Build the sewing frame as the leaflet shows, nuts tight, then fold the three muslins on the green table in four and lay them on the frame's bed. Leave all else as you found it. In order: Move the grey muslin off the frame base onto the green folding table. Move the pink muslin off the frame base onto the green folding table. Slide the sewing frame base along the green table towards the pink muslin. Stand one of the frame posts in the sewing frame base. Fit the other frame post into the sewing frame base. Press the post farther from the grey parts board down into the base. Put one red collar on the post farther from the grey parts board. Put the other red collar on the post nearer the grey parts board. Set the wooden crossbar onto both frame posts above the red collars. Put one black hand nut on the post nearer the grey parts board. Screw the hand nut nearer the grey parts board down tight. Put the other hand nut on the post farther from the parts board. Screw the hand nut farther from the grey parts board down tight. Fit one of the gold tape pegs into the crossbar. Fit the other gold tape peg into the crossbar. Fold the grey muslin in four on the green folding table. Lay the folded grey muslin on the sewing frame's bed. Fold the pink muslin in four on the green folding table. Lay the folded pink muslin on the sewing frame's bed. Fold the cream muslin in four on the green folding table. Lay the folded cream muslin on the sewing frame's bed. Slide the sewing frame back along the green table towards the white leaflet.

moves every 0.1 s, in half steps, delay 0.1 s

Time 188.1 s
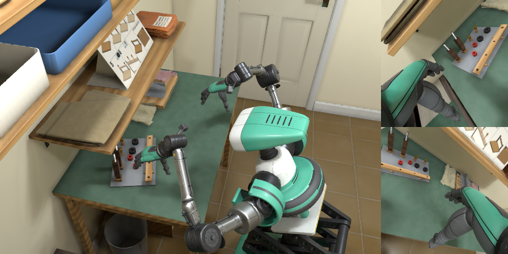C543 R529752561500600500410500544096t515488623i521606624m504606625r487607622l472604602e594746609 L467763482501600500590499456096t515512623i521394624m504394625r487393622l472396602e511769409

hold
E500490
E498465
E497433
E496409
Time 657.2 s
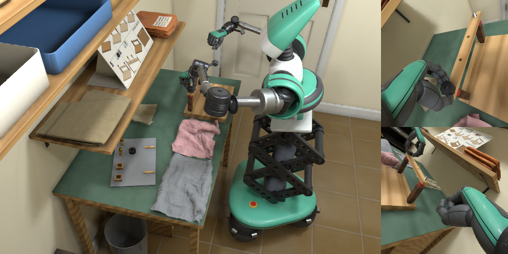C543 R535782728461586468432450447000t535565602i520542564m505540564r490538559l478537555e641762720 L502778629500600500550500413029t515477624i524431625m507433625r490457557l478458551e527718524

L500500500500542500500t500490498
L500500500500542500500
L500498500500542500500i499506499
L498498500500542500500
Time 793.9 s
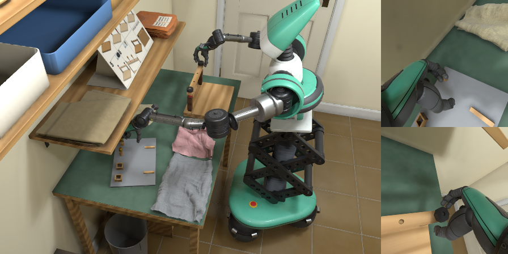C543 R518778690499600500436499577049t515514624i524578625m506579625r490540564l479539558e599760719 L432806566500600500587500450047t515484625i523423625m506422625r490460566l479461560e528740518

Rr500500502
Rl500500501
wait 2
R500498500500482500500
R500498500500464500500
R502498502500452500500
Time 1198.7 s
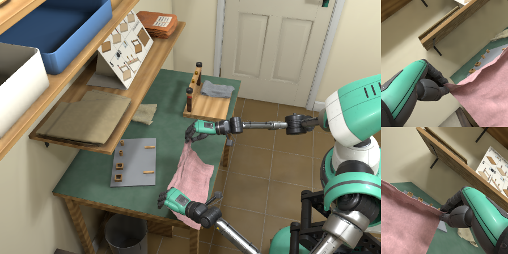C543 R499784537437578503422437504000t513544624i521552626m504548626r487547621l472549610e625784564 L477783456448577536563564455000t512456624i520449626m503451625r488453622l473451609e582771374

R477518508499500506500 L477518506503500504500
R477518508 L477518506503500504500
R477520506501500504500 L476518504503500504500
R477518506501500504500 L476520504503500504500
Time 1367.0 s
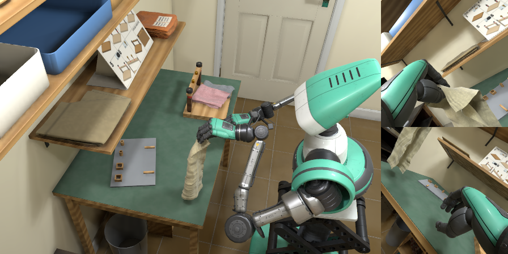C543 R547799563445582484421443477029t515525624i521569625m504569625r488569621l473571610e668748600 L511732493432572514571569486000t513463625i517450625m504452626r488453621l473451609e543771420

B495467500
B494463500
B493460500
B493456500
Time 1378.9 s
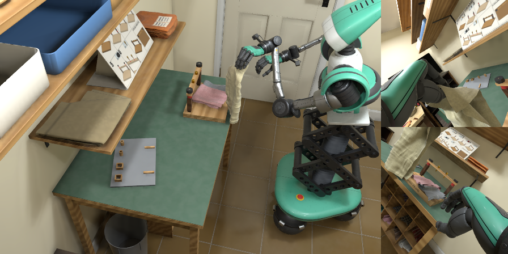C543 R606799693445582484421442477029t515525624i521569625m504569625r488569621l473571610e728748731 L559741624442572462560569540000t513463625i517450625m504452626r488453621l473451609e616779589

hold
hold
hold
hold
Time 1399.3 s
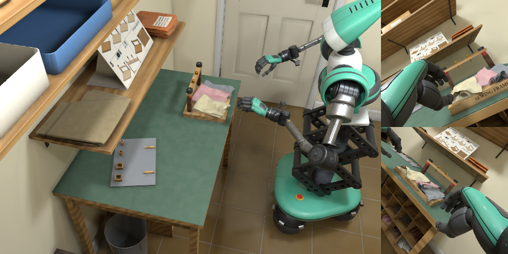C543 R606799693445582484422442477029t515525624i521569625m504569625r488569621l473571610e727748731 L569798615425553540552584486029t515475624i521431625m504431625r487430622l472428609e641782510

L521500494 B510500500
L523500492 B512500500
L525500492 B514499500
L527500493 B515499500
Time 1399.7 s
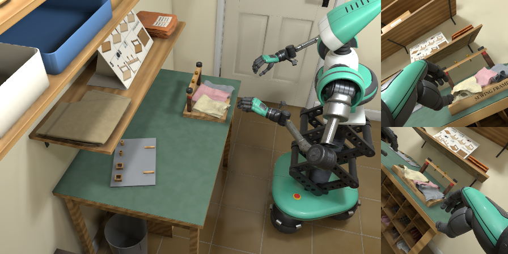C543 R601799694445582484422442477029t515525624i521569625m504569625r488569621l473571610e724748733 L569798615425553540552584486029t515475624i521431625m504431625r487430622l472428609e639781509

L529500491 B515499500
L533500490 B516500500
L533498488e506484487 B517500500
L533498488e504486487 B517499500
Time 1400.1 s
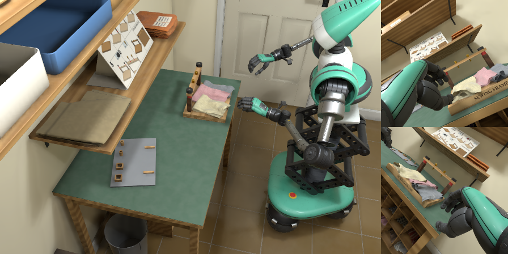C543 R595799696445582484422442477029t515525624i521569625m504569625r488569621l473571610e718748735 L570798615425553540552584486029t515475624i521431625m504431625r487430622l472428609e635779509

L531500491 B516499500
L531502493 B516499500
L531498493 B516500500
L529498489 B515500500
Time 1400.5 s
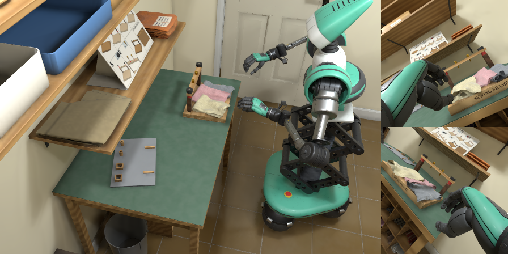C543 R589799698445582484421442477029t515525624i521569625m504569625r488569621l473571610e711748737 L569798615425553540552584486029t515475624i521431625m504431625r487430622l472428609e630776508

L525500492 B513500500
L521500492 B511499500
L519500495 B510499500
L517500495 B508500500
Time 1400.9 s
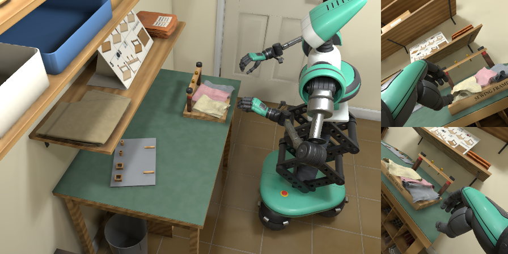C543 R583799700445582484421442477029t515525624i521569625m504569625r488569621l473571610e706748738 L569798615425553540552584486029t515475624i521431625m504431625r487430622l472428609e627775508

L512500496 B506500500
L508500497 B504500500
hold
hold
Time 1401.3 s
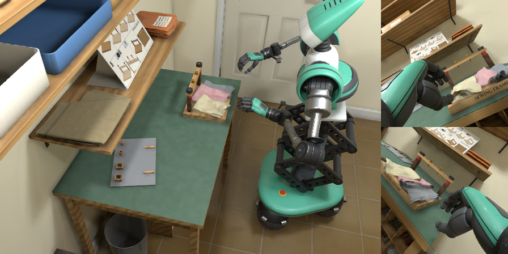C543 R581799700445582484421442477029t515525624i521569625m504569625r488569621l473571610e703748739 L569798615425553540552584486029t515475624i521431625m504431625r487430622l472428609e625774508

hold
hold
hold
R501502492500502500500t500503500i500499500m500498500r500498500l500498500 L498504500498500498500t500497500i500502500m500502500r500503500l500502500
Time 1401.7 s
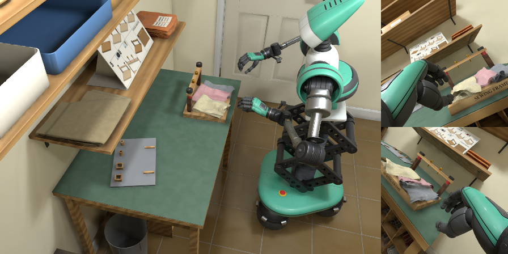C543 R581799700445582484422442477029t515525624i521569625m504569625r488569621l473571610e703748739 L569798615425553540552584486029t515475624i521431625m504431625r487430622l472428609e625774508

R501504482t500506500i500496500m500495500r500495500l500496500 L498506500t500495500i500505500m500505500r500506500l500505500
R499506470500504502500l500496500 L496510501495502497500t500495500l500505500
R497508460500506502500t500505500i500496500m500495500r500495500l500495500 L494516503493502495500t500495500i500505500m500505500r500506500l500505500
R496510452498508502500t500504500i500496500m500495500r500495500l500495500 L492518503491502493500t500496500i500505500m500505500r500506500l500505500
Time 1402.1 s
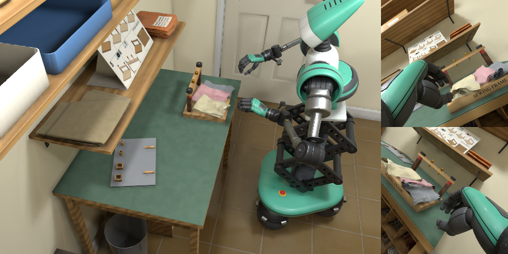C543 R581800696444581485421442479020t515530624i521566625m504565625r488565621l473567610e703751738 L569800615426555539553583483020t515471624i521435625m504435625r487436622l472433609e625774508

R496512450498510502500t500504500m500495500r500495500l500494500 L490518504491502493500t500496500i500505500m500505500r500506500l500505500
R496514450498510502500t500504500i500496500m500495500r500495500l500494500 L490518502491502493500t499496500i500505500m500505500r500506500l501505500
R494514452500508502500t500504500i500496500m500495500r500495500l500494500 L490518504493502493500t499495500i500505500m500505500r500506500l501505500
R492516453500508502500t500504500i500496500m500495500r500495500l500494500 L490518504493502493500t500495500i500505500m500505500r500506500l500505500
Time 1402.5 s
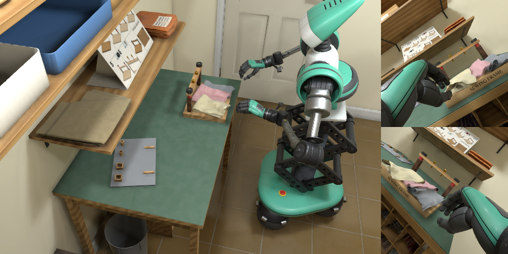C543 R580803686442580489421441485010t515534624i521561625m504559625r488559622l473560610e701762735 L567804615430561536557579477009t515466625i521441626m504441625r487443622l472439609e624774509

R492516453500508502500t500504500i500496500m500495500r500495500l500494500e487560472 L490518504491502493500t500495500i500506500m500505500r500505500l500505500
R492516453498508502500t500504500i500496500m500495500r500495500e488560465 L490520502491504493500t500495500i500506500m499505500l500505500
R490516455498508502500t500504500i500496500m500496500r500496500 L490518502491502493500t500495500m499504500l500504500
R489520457498508502500t500505500i500496500m500497500 L488518504493502493500t500496499i500503499m500502499
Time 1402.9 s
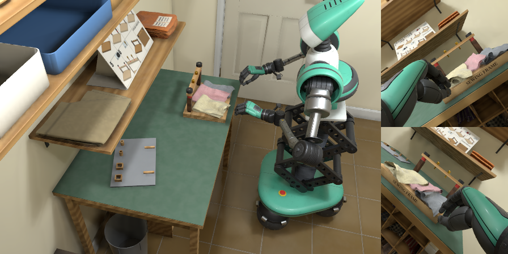C543 R578806677440580492421439490000t515539624i521556625m504553625r488552622l472553610e699774730 L565808616433566534560575472000t515460625i521448626m504447626r487449622l472445609e623775509

R489520457498508502500i500496500 L488518504493502493500t501486495i499508497m501504498
R487518458500508502500t500502500 L488518504495502493500t502478491i498513495m501506497
R485520460500506502500t500508498i500496499m500498499 L488516504497502492500t502485494i499509496m500504498
R481522461501506504500t502518493i500492497m500495498 L488516504497502492500t501496499i500505499m500501500
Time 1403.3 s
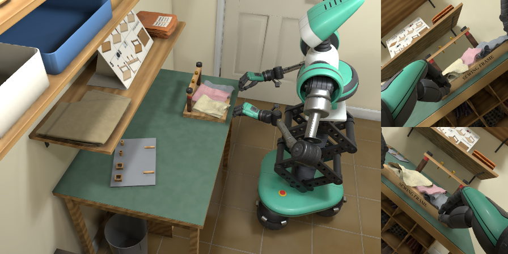C543 R576810668438579496422438494000t515542625i521553626m504551626r488551622l472553610e697787718 L563812617437571532563570468000t514456624i520448626m504450625r487449622l472447609e622776510

R478524463499506504500t502520492i500491496m500495497 L488516504497500492500t501499499i501503499
R476522465498508502500t501508497i500495498m500498499 L488516504497500492500
R479522469500506502500t500501499i499498499m501500500e482532454 L486516502497502494500m500501500
R482518477500504502500t500502499 L490512502497502496500
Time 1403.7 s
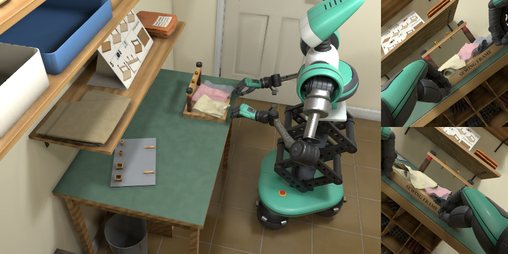C543 R571815661437577499423437498000t515545624i522554626m504550625r488551622l472553610e695796706 L560816618441575531567566466000t514458624i522449626m504450625r487449622l472447609e621777512

R487512484500502502500t500502499m500499500 L494508501497500496500
R494504491i500498499 L496502503
R499502496
Rm500499499
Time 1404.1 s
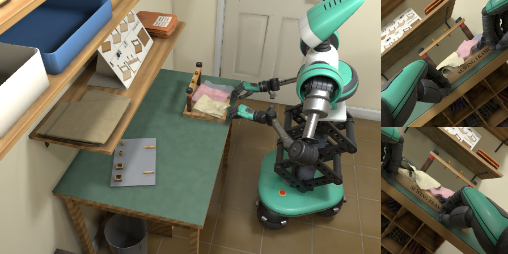C543 R569818658436577500423436499000t515544624i521554625m504550626r488551622l472553610e692800701 L559818618443577530568564465000t514458624i522449626m504450625r487449622l472447609e620777512

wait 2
R496500503t500504499i500497499 L498500500
R494502503 L494502501
R490502504 L488504504
R486502502 L487504504
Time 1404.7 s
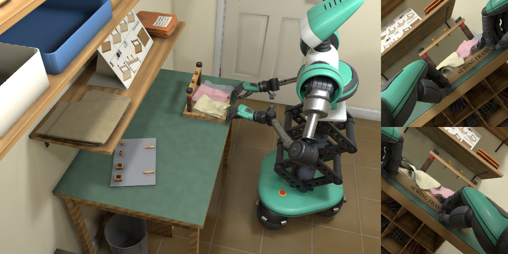C543 R568818658436577500423436499000t515544624i521554625m504550625r488551622l472553610e692800701 L559818618443577530568564465000t514458624i522449626m504450625r487449622l472447609e620778512

R483502505 L485502507
R483502505 L483500507
R483500505 L481500507
R481500505t501513495i499492497m500496499r500496500l500496500 L481500505
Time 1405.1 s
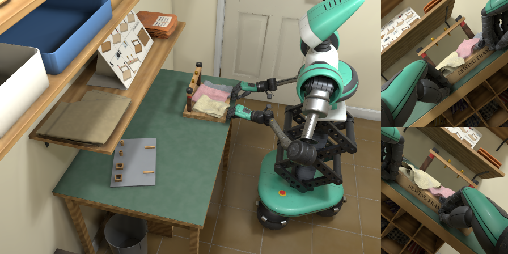C543 R565818659436577500423436499000t515544624i522554625m504549625r488551622l472553610e689801701 L556818619443577530568564465000t514458624i522449626m504451625r487449622l472447609e619779514

R479500506t503523490i498487495m501495498 L479500506r500499500
R477502508t503527486i498485493m501495497 L475502506
R475504508t503526487 L473502509
R475504508i500484493 L473502509
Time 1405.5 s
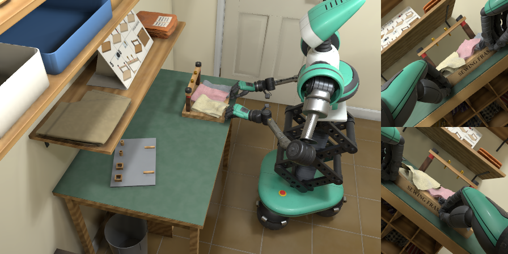C543 R562818660435576500424435499000t515547623i520554626m505545623r488546621l472549610e686801701 L553818620443576530568565465000t515459624i522449626m504453624r488451621l472447609e618780515

R477504508 L475502508e483500509
R477504508 L477502508
R477504508 L477502508
R477504508 L477502508
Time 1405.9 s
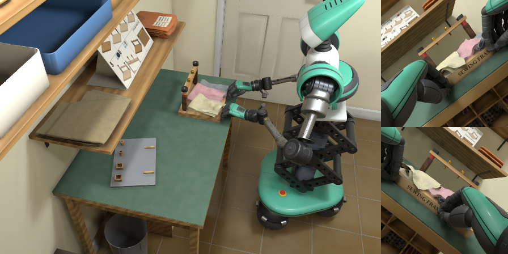C543 R558818661435576500424435499000t516548623i524554625m505545623r488546621l472549610e682802702 L548818622443576530568565465000t515459624i522449626m504453624r488450621l472447609e615781517

R477504508t502522488 L475502508
R475504508 L475502508
R475504508 L475502508
R477504508 L477502508
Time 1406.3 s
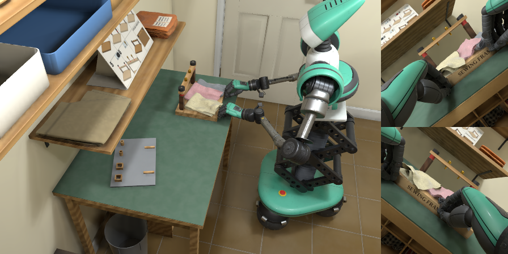C543 R554818662435576500424435499000t516549623i524554625m505545623r488546621l472549610e679802702 L544818623443576530568565465000t515459624i522449626m504453624r488450621l472447609e613782519

R477504508 L479502508
R479504508 L479502506
R483504507 L483502505i499503499
R487504506 L487502504
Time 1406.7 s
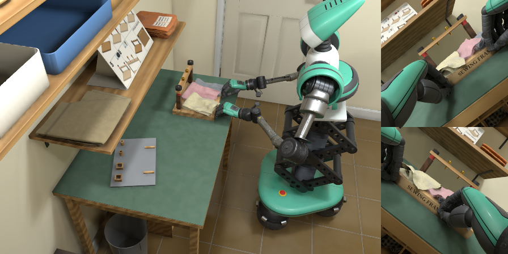C543 R550818663435576500424435499000t516549622i524554625m505545622r488545621l472549610e676802702 L540818624443576530568565465000t515459624i522449626m504452624r488450621l472447609e612783521

hold
hold
hold
hold
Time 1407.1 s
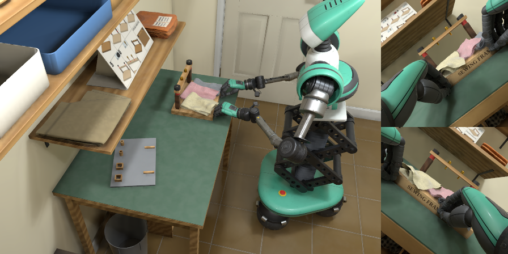C543 R549818664435576500424435499000t516549622i524554625m505545623r488546621l472549610e674802703 L539818625443576530568565465000t515459624i521449626m504452624r488450621l472447609e611783521

hold
Lm500499500
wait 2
R498500500
hold
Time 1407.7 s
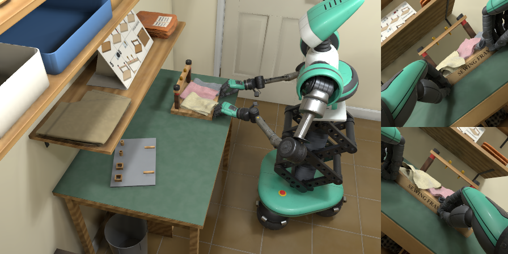C543 R549818664436577500423436499000t516549622i524554625m505546623r488547622l472549610e674802703 L539818625443577530568564465000t514458624i521449626m504450625r488449622l472447609e611783521

R498500500 L498500500
R494500501 L494500501
R490500504 L490500504
R487500504 L487500504t500497499i500502499
R481500507 L481500507
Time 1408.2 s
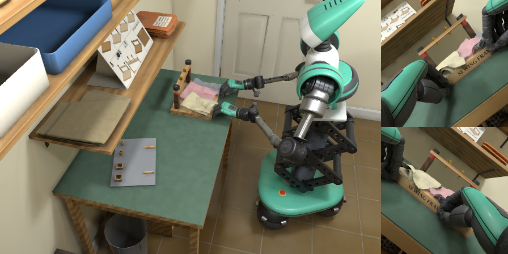C543 R548818664436577500423436499000t516549622i524554625m505545623r488546621l472549610e674802703 L538818625443577530568564465000t514458624i521449626m504451624r488449622l472447609e611783522

R475500508 L475502508
R469502511e473496509 L469502509
R465502512e469496509 L463502510
R462504514i495485494m500500501e469496507 L460504513
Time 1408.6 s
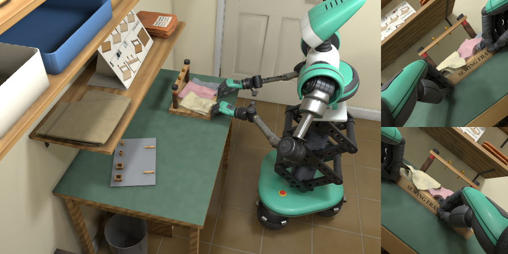C543 R545818665436576500424436499000t516550622i524554625m505542621r488543620l472549610e670802703 L535818626443576530568565465000t515459624i521449625m504454623r488451621l472447609e610784524

R460504515e468496503 L460504513
R458504517e468496503 L458506513i500503499
R457502519i498484493e466496504 L457506511
R458502517e468496501 L459508511
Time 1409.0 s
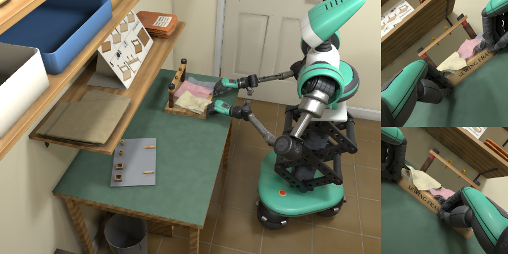C543 R539818667436577499423436499000t516549622i520555626m505541620r488545621l472549610e665802704 L529818628443576530568565465000t515459624i522449625m504453623r488452620l472447609e606785527

R458502517500502500500e468496501 L459508511t500497499m499497502
R458502517 L459508511
R456502517 L457508511
R456502517 L455510510
